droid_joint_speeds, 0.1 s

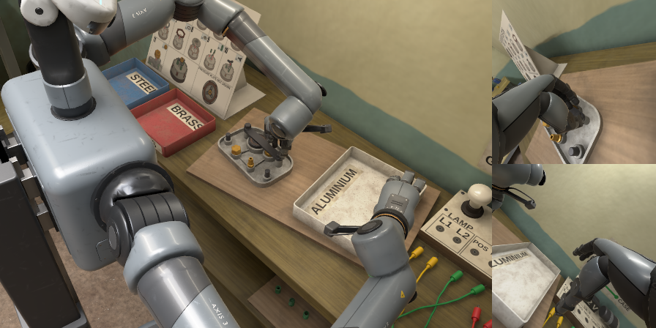R joints -16 85 -2 113 -57 11 129, 540 -289 195, 49 19 -85, 73 45 52, 96, tips 17 -13 122, 29 106 123, 6 107 125, -18 107 121. L joints 100 31 -109 85 -99 87 -41, 528 66 73, 0 2 -100, -41 -91 -1, 24, tips 18 -27 123, 25 -67 124, 6 -67 124, -13 -40 66. Torso joints 766. Camera -60 -655 969, 39 58 -72, 84 -54 2

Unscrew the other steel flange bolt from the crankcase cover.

[-0.01, 0.01, 0.01, 0.01, 0.00, -0.01, 0.00, 0.00, 0.000, 0.000, 0.000, 0.000, 0.000, 0.000, 0.000, 0.000, 0.000, 0.000, 0.000, 0.000, 0.20, 0.52, -0.17, 0.87, -0.83, -0.95, -1.02, 0.75, 0.000, 0.000, 0.000, 0.000, 0.000, 0.000, 0.000, 0.000, 0.000, 0.000, 0.000, 0.000, 0.000]
